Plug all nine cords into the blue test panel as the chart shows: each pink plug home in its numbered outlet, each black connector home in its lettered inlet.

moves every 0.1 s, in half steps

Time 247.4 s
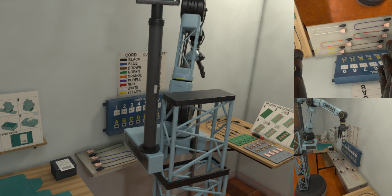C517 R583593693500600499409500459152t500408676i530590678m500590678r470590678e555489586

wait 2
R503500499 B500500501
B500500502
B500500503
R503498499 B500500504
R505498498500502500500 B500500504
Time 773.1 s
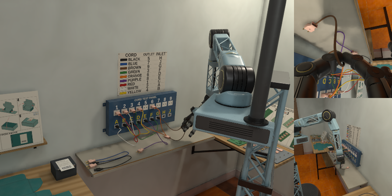C517 R577689690434574489517500401000t500489675i530594676m500505678r470594676e612527662

R491546479e504532509
R492540482e502530508
R493534484i500501500m500468480r500501500e503526506
R496520491t500510494i500508496m500481488r500508496e503514504
Rt500490499i500520489m500508498r500520489e499504502
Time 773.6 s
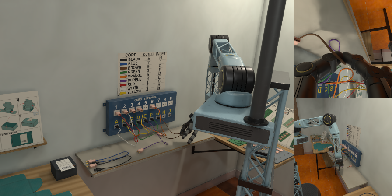C517 R575699686434574489517500401000t500489675i530596676m500505678r470596676e613535664

Rt500480500i500522486m500525500r500520488
R498500499t500481501i500520486m500527501r500516490
Rt500481501i500513490m500523502r500514489
Rt500488501
Ri500504497r500507494
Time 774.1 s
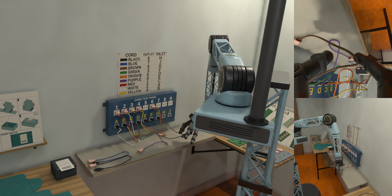C517 R575699685434574489517500401042t500467675i530622659m500532678r470622660e613535664

Ri500502498
hold
hold
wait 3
R503496499
R515482502
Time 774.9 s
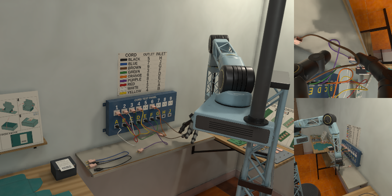C517 R575699685434574489517500401047t500464676i530624657m500534678r470625657e613535664

R531464506
R542454507498502499500
R541454509499506497500t500502500m500499500
R528466511497518496500t500505500m500496500
R517480514496530495500e521470487
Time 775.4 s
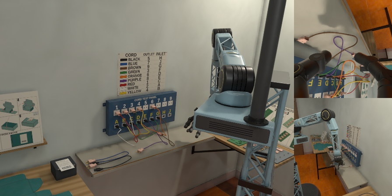C517 R584688688435575494507498400043t500466676i530624657m500532678r470625657e615525661

R508490514494536494500t500505500m500496500e522478489
R502494513494534494500t500503499i500500501m500496499r500499501e514480492
R501496507497522496500t500510497i500498503m500486496r500495504e507488495
R501498503t500501500i500500501m500499500r500501500
Rt500506499i500498502m500493499r500498501
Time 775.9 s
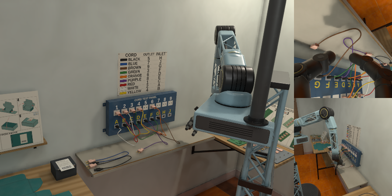C517 R585687691437577505487496401027t500473675i530624658m500523676r470622659e619521659

Rt500497502i500501499m500506503r500503497
Rt500497501
hold
Rm500502500
hold
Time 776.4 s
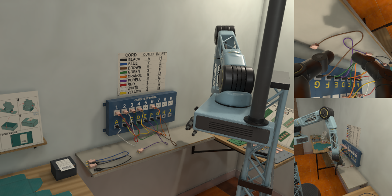C517 R585687691437577505487496401034t500470676i530623658m500528678r470624657e619521659

hold
hold
hold
hold
hold
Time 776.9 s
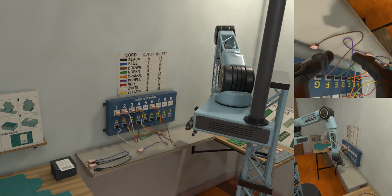C517 R585687691437577505487496401034t500470676i530623658m500528678r470624657e619521659

hold
hold
hold
hold
R505508523500510504500t500499500m500501500
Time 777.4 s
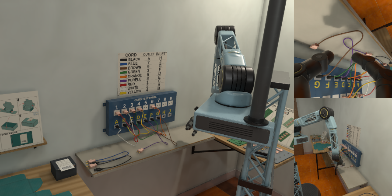C517 R585687691437577505486496401035t500470676i530623658m500528678r470624657e619521659

R510514551501522507500
R518520571501530510500
R517524580501534510500
R511532584501536510500
R497538583503534511500
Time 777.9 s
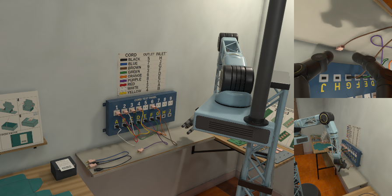C517 R588694712434572524459493409036t500469676i530623658m500529678r470624657e625531662

R483544573504530509500e521562512
R469548560503524506500e508558511
R456550547504518502500e491558513
R449550538502514501500e482556513
R444548531502512501500e475552512
